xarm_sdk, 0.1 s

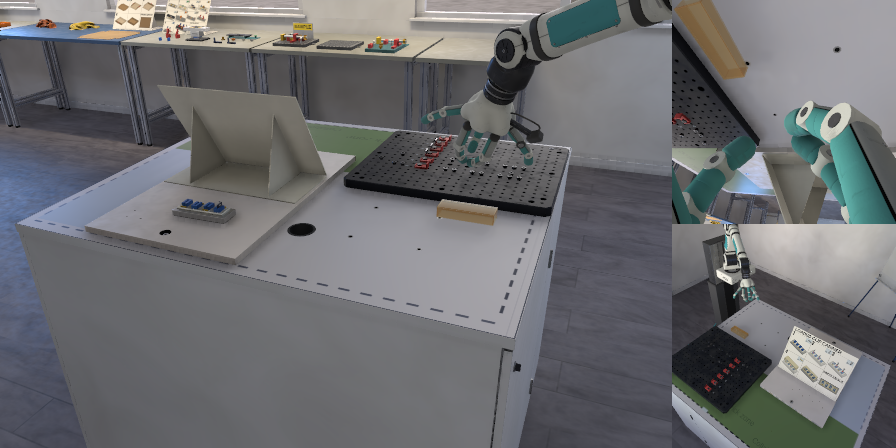R 580 -301 196, 36 -22 -91, 87 44 24, 150, tips 0 -118 127, 14 -4 146, 8 11 147, -69 95 130, -29 -9 147. Base. Camera 280 813 624, 43 -78 -45, -88 -47 -4
arm.set_servo_cartesian([579.7, -301.3, 196.4, 165.4, 20.3, 111.8])
arm.set_gripper_position(806)
arm.move_thumb(0.0, -118.4, 126.7)
arm.move_index(13.6, -4.4, 146.3)
arm.move_middle(8.2, 11.0, 147.0)
arm.move_ring(-68.7, 94.6, 129.5)
arm.move_little(-29.0, -9.2, 146.8)
base.move(0.0, 0.0, 0.0)

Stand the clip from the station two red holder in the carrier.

arm.set_servo_cartesian([579.6, -301.4, 196.4, 165.4, 20.3, 111.8])
arm.set_gripper_position(807)
arm.move_thumb(0.0, -118.5, 126.6)
arm.move_index(14.2, -4.2, 146.2)
arm.move_middle(8.4, 11.5, 146.4)
arm.move_ring(-68.8, 95.0, 128.8)
arm.move_little(-28.9, -9.1, 146.9)
base.move(-3.9, -39.0, 0.9)
